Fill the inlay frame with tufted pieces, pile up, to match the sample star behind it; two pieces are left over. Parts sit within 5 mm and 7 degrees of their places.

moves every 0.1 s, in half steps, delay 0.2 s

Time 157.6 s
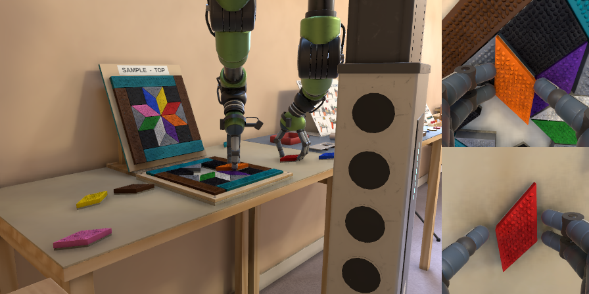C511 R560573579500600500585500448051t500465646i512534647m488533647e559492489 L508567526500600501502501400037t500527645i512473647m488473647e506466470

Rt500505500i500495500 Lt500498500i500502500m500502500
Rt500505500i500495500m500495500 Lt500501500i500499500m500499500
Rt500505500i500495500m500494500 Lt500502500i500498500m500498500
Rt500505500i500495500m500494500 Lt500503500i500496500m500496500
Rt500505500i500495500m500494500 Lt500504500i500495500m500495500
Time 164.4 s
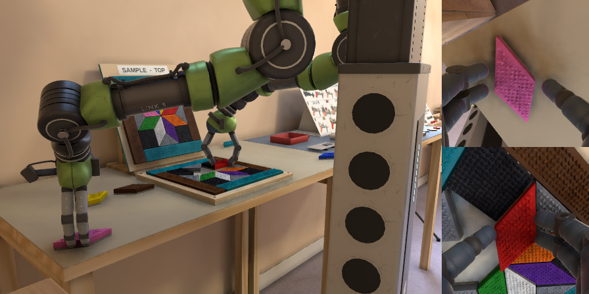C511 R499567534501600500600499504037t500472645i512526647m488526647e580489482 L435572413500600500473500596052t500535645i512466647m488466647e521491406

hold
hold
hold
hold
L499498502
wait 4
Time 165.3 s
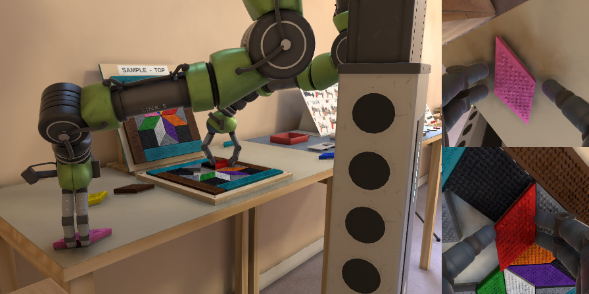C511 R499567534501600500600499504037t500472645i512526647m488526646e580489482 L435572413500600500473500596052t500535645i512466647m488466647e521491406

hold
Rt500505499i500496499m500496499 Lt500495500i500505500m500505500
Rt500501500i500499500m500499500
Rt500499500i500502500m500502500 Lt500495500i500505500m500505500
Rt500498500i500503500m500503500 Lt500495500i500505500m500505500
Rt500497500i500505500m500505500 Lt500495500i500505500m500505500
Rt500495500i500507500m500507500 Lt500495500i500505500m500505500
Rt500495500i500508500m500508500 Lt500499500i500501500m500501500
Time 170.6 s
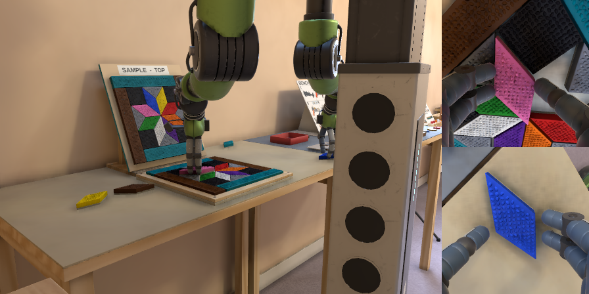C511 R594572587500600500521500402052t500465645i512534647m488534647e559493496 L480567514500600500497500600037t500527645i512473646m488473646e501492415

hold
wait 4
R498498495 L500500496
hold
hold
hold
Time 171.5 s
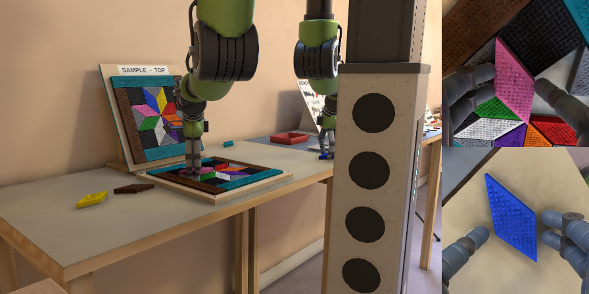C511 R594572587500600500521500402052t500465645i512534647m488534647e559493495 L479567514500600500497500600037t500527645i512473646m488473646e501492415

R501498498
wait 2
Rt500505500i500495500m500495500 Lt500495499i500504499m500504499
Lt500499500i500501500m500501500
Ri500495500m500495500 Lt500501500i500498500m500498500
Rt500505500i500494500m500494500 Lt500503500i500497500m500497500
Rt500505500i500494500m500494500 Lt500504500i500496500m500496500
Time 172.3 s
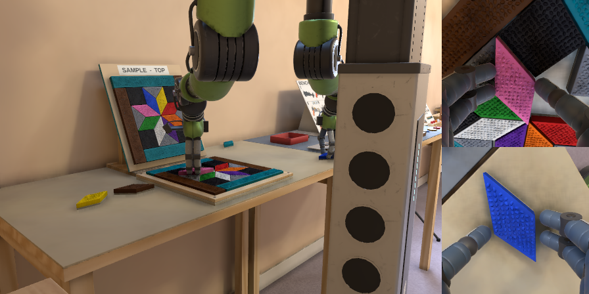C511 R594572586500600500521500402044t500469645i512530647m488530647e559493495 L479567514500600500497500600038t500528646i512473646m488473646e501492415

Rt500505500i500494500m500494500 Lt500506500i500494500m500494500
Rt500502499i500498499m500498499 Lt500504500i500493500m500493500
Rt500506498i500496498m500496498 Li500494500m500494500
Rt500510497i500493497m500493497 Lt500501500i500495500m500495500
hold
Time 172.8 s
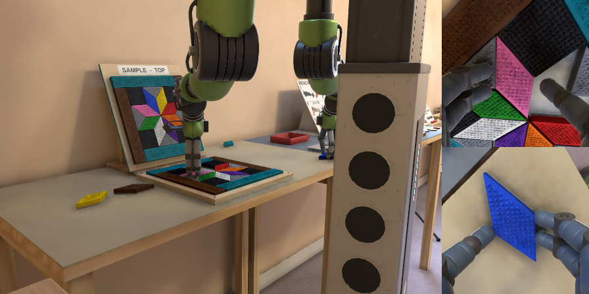C511 R594572586500600500521500402039t500471646i512527647m488527647e559493495 L479567514500600500497500600050t500534646i512467646m488467646e501492415

R501492498 L500494496i500498501m500497501
R499480497i500493499m500493499 L500486496m500498501
R496462495500496500500 L497474494i500501501m500501501
R486448492500490500500 L488464489500496500500i500503500m500503500
R464444487500474500500 L471460474500490500500
R435452477500452500500 L448466454500480500500
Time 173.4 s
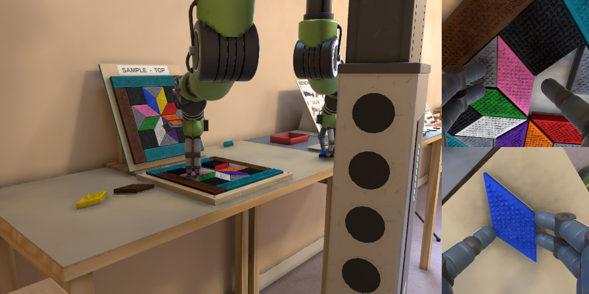C511 R593569586500600500521500402037t500472645i512526646m488526647e558493494 L479565514500600500497500600054t500534645i512464647m488463647e501492414

R402466465500430500500 L422478435500470500500
R376480455500410500500 L399488418500462500500m500501500
R359492445499400502500 L384496405500458500500
R350496440499394502500 L375498400500456500500
R346498436499396502500 L373500396500454500500
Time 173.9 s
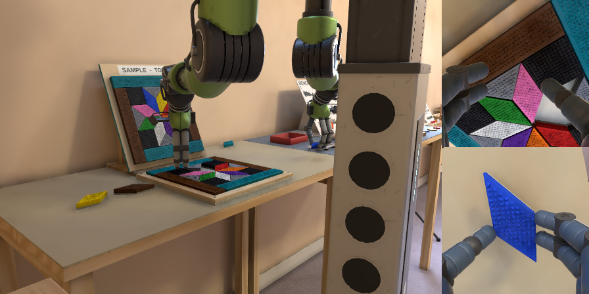C511 R578562581501600500557499418037t500472645i512526647m488526647e556492486 L466560504500600500481500598052t500534645i512466647m488465647e503493406

R348500432499400502500 L373500396499452502500
R347500429498404503500 L373500396499452502500
R350500424498408503500 L373500396499452502500
R351500423498412503500 L378504399499454502500
R353500419498416503500 L387506406499458502500
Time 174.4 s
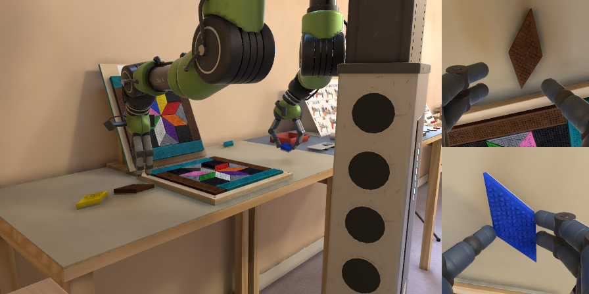C511 R548562569501600500596499472037t500472645i512526647m488526647e560490478 L442560484501600501452500588052t500535645i512466647m488466647e505493403

R355500416498420503500 L406506422499466502500
R358500413500424504500 L430504442499474502500
R360500410498428503500 L454502463499484502500
R362500406498432503500 L477502480
R364500403499436502500 L492500491499496502500
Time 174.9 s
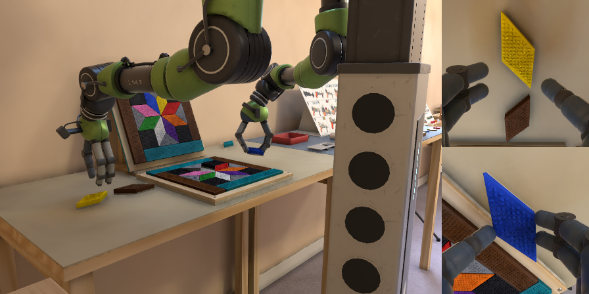C511 R520562553501600500596499526037t500472645i512526647m488526647e569490479 L423561468501600501432500573052t500534645i512466647m488466647e503493404

R365504398499440502500
R373506400499448502500
R384510405498454503500
R406510419498464503500
R430510437498474503500
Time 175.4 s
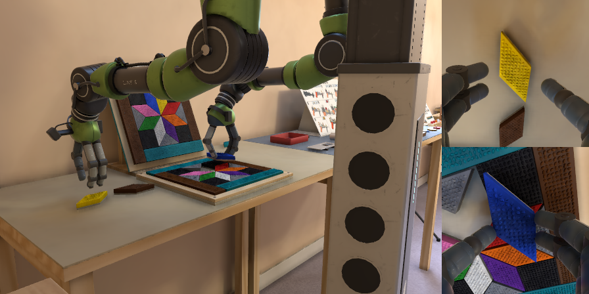C511 R494563534501600501578499563037t500472645i512526647m488526647e571492490 L421561466500600500430500571052t500534645i512466647m488466647e503493404

R455506458
hold
R492500491497498501500
hold
R501500498
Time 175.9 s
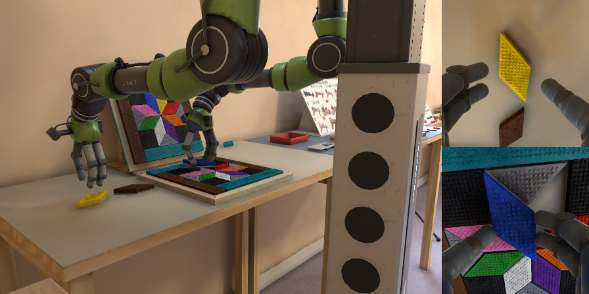C511 R482564524500600500568500573037t500472645i512526647m488526647e568492494 L420562466500600500430500571052t500534645i512466647m488466647e503493404

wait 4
R502500501 L502498501
hold
hold
hold
R504500498503500502500 L503506499
R503502495 L503514499
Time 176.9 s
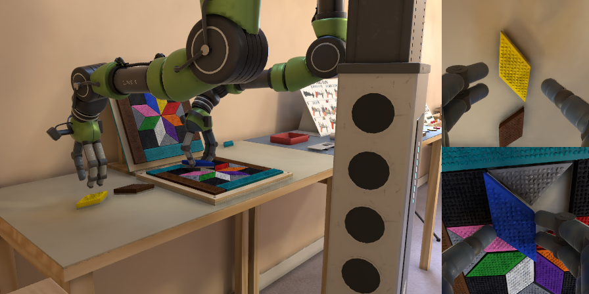C511 R482564524500600499568500573037t500472645i512526647m488526647e567492494 L421561466500600500430500571052t500534645i512466647m488466647e503493404

R503504495503500502500 L504526500
R502508497 L503536499
R501510498502500501500 L503542499
R501512498 L503544499499500502500
R500510500 L503538499
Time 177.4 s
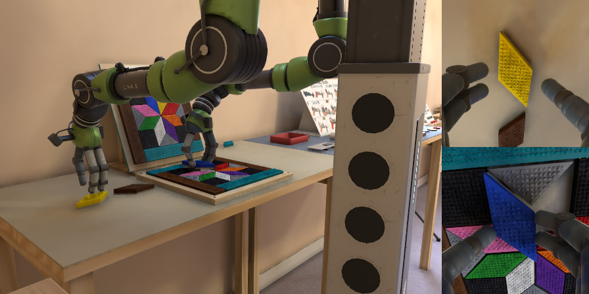C511 R483566523499600501568500573037t500472645i512526647m488526647e568492494 L421567467500600500430500571052t500534645i512466647m488466647e502493405

R499508502 L503530499
R499504502500502500500
R497502501 L501508498
hold
hold
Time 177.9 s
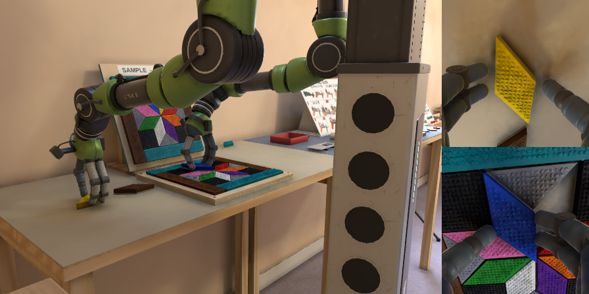C511 R482567524499600501568500573037t500472645i512526647m488526647e568492494 L421572467500600500430500571052t500534645i512466647m488466647e501493406

hold
Rt500507499i500494499m500494499 Lt500496500i500505500m500505500
Rt500502500i500498500m500498500 Lt500495500
Rt500499500i500501500m500501500 Lt500495500i500505500m500505500
Rt500498500i500502500m500502500 Lt500495500i500506500m500506500
Rt500497500i500503500m500503500 Lt500495500i500506500m500506500
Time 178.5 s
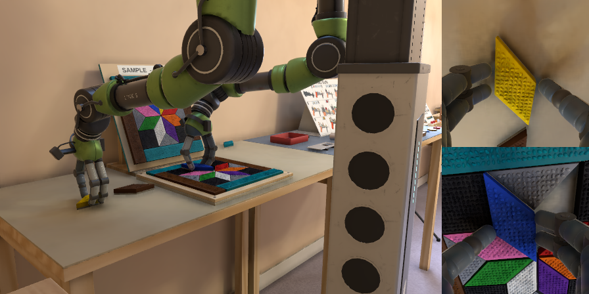C511 R482567524500600501569500573039t500471645i512527647m488527647e568492494 L421572466500600500430500571043t500530646i512470647m488470647e501493406

Rt500496500i500504500m500504500 Lt500495500i500506500m500506500
Rt500497500i500504500m500504500 Lt500498499i500502499m500502499
Lt500494498i500504498m500504498
Lt500490497i500507498m500507498
Lt500489497i500508498m500508498
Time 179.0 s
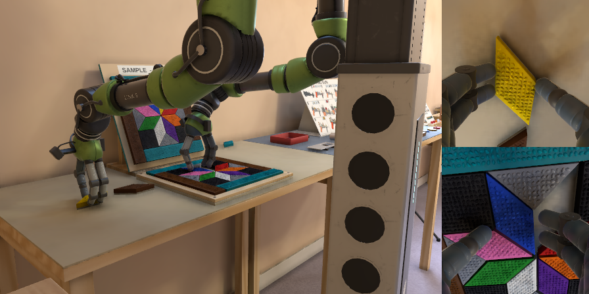C511 R482567524500600501569500573047t500467645i512532647m488532647e568492494 L421572466500600500430500571038t500528645i512473647m488473647e501493406

R502496501 L502496501
R502478501 L502486501
R504456500 L502474501t500491498
R511424504500502500500 L509456505500506500500
R522400510500506500500 L517444514500516500500
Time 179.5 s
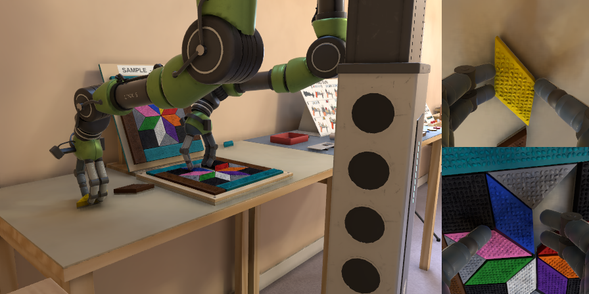C511 R482565524499600501569500573048t500467645i512532647m488532647e568492494 L421571467500600500430500571037t500527645i512473646m488473646e501493405

R544392527500512500500 L538446535500534500500
R571402545500518500500 L556458555500554500500
R601434562500524500500 L579474575500576500500
R621462575498530499500 L596488591501594498500
R632486584498532499500 L605494603501604498500
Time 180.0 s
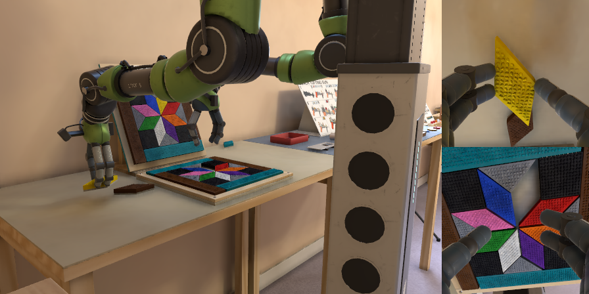C511 R491547530499600501574500567048t500467645i512532647m488532647e573491489 L428562474499600499449500586037t500527645i512473646m488473646e503493404

R635496586499534497500 L611498609501608498500
R637500587501534498500 L610498610501610498500
R640500586501534498500 L613498610501610498500
R640500586501536498500 L612498611504610498500
R638502585499534497500 L613498610504610498500
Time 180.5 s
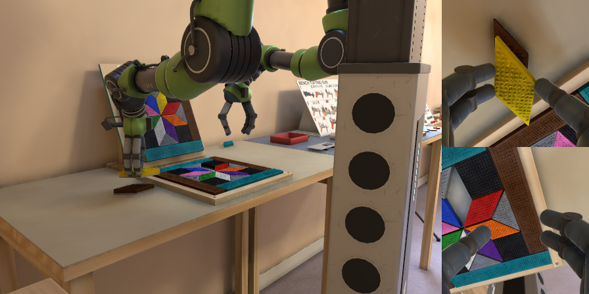C511 R516545547499600500587501549048t500467645i512532647m488532647e571490478 L448562494499600499517501598037t500527645i512473646m488473646e498492411

R629502580499532497500 L613498610502610497500
R617502573499528497500 L613498610501610498500
R592500557501522498500 L613498610501610498500
R567500540501516498500 L611502609501608498500
R539500520 L604504600501602498500
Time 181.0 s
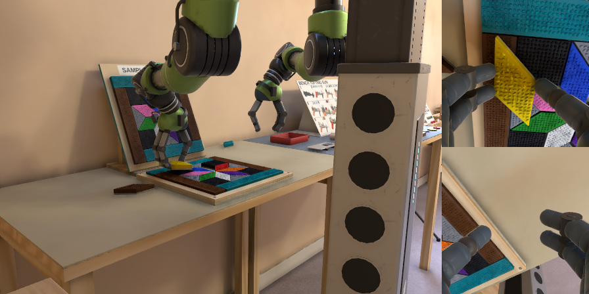C511 R539545562499600500595501530048t500467645i512532647m488532647e561491482 L469562516499600500579501561037t500527645i512473646m488473646e492488429

L593506587501590498500
R508500502501502498500 L573506566501570498500
R503498499 L551504545499550497500
L530502524
L515500511501514498500
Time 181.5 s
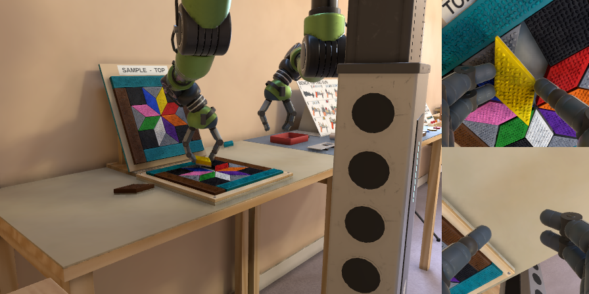C511 R544545566499600500597501526048t500467645i512532647m488532647e560491483 L486564533500600500600500508037t500527645i512473646m488473646e490478453

R500498496
hold
hold
hold
L501500494
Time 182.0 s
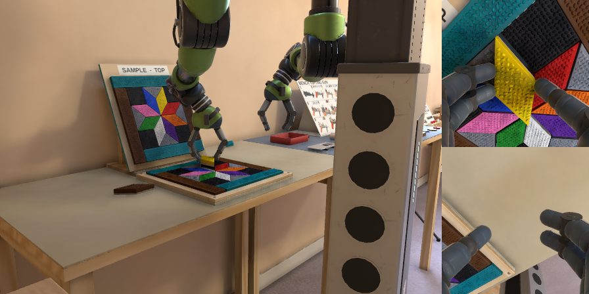C511 R544545565500600500597500526048t500467645i512532647m488532647e560491483 L488564535500600501600500502037t500527645i512473646m488473646e490475456

L502504492500502500500
L502506492
L501508494
L502510497
L501510498
L501510498
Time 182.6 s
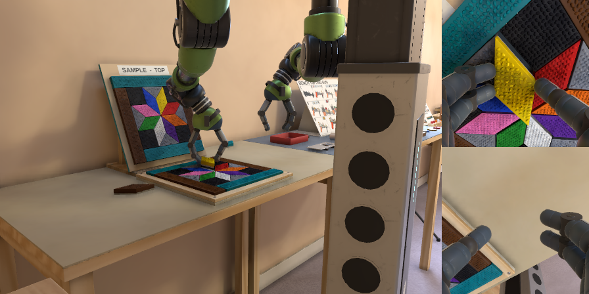C511 R544545565499600500597500526048t500467645i512532647m488532647e560491483 L488565534500600501600500501037t500527645i512473646m488473646e490475457

L501508498
L501506498
hold
hold
hold
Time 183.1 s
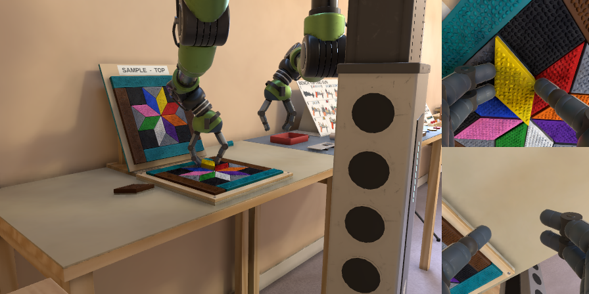C511 R544545565499600500597500526048t500467645i512532647m488532647e560491483 L488567534500600501600500501037t500527645i512473646m488473646e490474458

hold
hold
L499498497
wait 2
Lt500495499i500504499m500504499
Lt500501500i500501500m500501500
Lt500502500i500498500m500498500
Lt500503500i500497500m500497500
Lt500503500i500496500m500496500
L500500496t500507500i500492500m500492500
Lt500515500i500485500m500485500
Lt500522500i500478500m500477500
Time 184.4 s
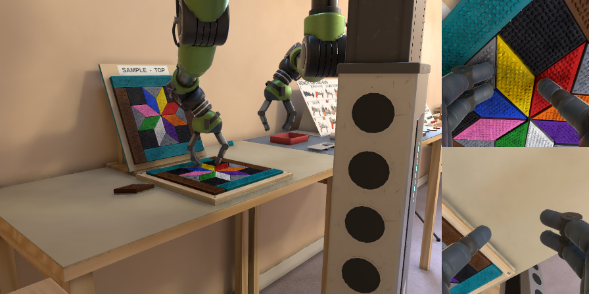C511 R544545565499600500597500526048t500467645i512532647m488532647e560491483 L488567534500600501600500501046t500532645i512469647m488469647e490474458

Lt500527500i500474500m500467499
Lt500527500i500470499m500464497
Lt500522500i500475499m500463493
Li500485499m500483498
Lt500507499m500499501
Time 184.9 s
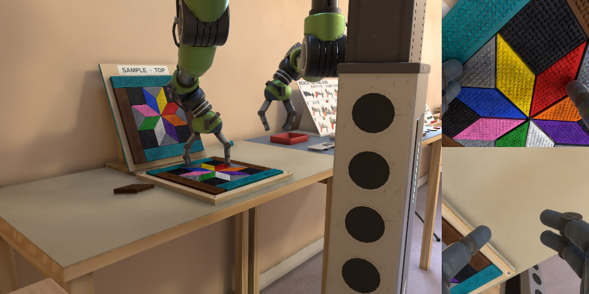C511 R544545565499600500597500526048t500467645i512532647m488532647e560491483 L488567534500600501600500501122t500568646i512432647m488426645e490474458

Lt500503500m500508504
L501490498
L501478498
L501454498
L503430499
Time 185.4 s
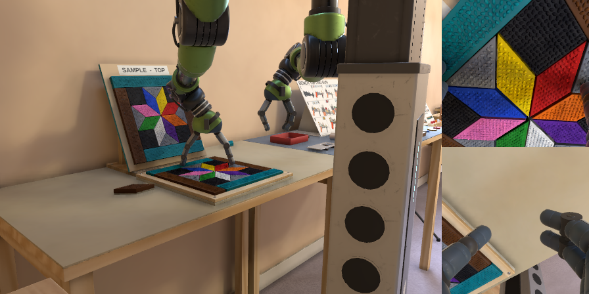C511 R544545565499600500597500526048t500467645i512532647m488532647e560491483 L488566534500600501600500501126t500575646i512426646m488425646e490475457

L504404505
L508386509
L512376519
L517374523
L518384529499498502500
